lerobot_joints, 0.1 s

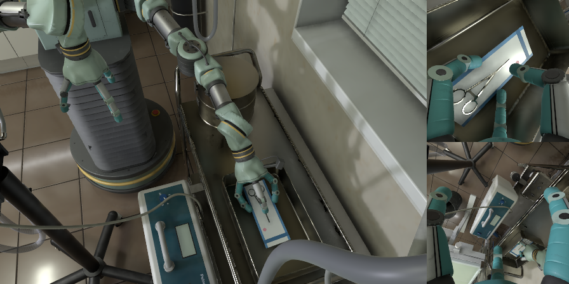R joints 120 -4 -100 51 -102 124 101, 540 45 1018, 0 0 -100, 0 100 0, 142, tips 0 -82 147, 71 41 147, -71 41 147. L joints 84 22 -93 20 -111 47 -14, 825 406 765, 67 16 -72, 74 -15 65, 56, tips 0 29 144, 38 -13 146, -37 -13 146. Torso joints 190. Camera 1171 157 1612, -57 17 -80, 29 96 0
{"right_j1.pos": 120.4, "right_j2.pos": -3.8, "right_j3.pos": -100.3, "right_j4.pos": 50.9, "right_j5.pos": -102.4, "right_j6.pos": 124.2, "right_j7.pos": 101.3, "right_grip.pos": 100, "right_thumb_x.pos": 0.0, "right_thumb_y.pos": -81.8, "right_thumb_z.pos": 146.7, "right_index_x.pos": 70.7, "right_index_y.pos": 40.8, "right_index_z.pos": 146.7, "right_middle_x.pos": -70.7, "right_middle_y.pos": 40.8, "right_middle_z.pos": 146.7, "left_j1.pos": 83.6, "left_j2.pos": 22.1, "left_j3.pos": -92.5, "left_j4.pos": 19.8, "left_j5.pos": -111.1, "left_j6.pos": 46.5, "left_j7.pos": -13.8, "left_grip.pos": 39, "left_thumb_x.pos": 0.0, "left_thumb_y.pos": 28.6, "left_thumb_z.pos": 143.9, "left_index_x.pos": 37.6, "left_index_y.pos": -13.4, "left_index_z.pos": 146.0, "left_middle_x.pos": -36.6, "left_middle_y.pos": -13.5, "left_middle_z.pos": 146.4, "t1.pos": 189.7}

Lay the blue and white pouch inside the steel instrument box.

{"right_j1.pos": 120.4, "right_j2.pos": -3.8, "right_j3.pos": -100.3, "right_j4.pos": 50.9, "right_j5.pos": -102.4, "right_j6.pos": 124.2, "right_j7.pos": 101.3, "right_grip.pos": 100, "right_thumb_x.pos": 0.0, "right_thumb_y.pos": -81.8, "right_thumb_z.pos": 146.7, "right_index_x.pos": 70.7, "right_index_y.pos": 40.8, "right_index_z.pos": 146.8, "right_middle_x.pos": -70.7, "right_middle_y.pos": 40.8, "right_middle_z.pos": 146.8, "left_j1.pos": 82.9, "left_j2.pos": 21.2, "left_j3.pos": -91.9, "left_j4.pos": 17.9, "left_j5.pos": -110.4, "left_j6.pos": 45.8, "left_j7.pos": -15.0, "left_grip.pos": 29, "left_thumb_x.pos": 0.0, "left_thumb_y.pos": 28.3, "left_thumb_z.pos": 143.5, "left_index_x.pos": 18.4, "left_index_y.pos": -10.1, "left_index_z.pos": 141.4, "left_middle_x.pos": -17.0, "left_middle_y.pos": -10.3, "left_middle_z.pos": 141.7, "t1.pos": 189.7}
